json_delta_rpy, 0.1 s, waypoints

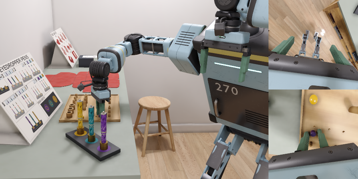R 384 -505 24, 0 0 -100, -29 -96 0, 27. L 363 41 326, 0 0 -100, 0 -100 0, 110. Base. Camera 1083 393 526, -68 -66 -32, -71 71 2

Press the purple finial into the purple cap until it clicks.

{"right": {"position": {"x": -0.6, "y": -0.4, "z": -0.4}, "rotation": {"roll": -0.1, "pitch": 0.1, "yaw": 0.6}}, "left": {"position": {"x": -0.1, "y": 0.1, "z": 0.0}}, "base": {"forward": -0.1, "left": 0.0, "turn_left": 0.0}}
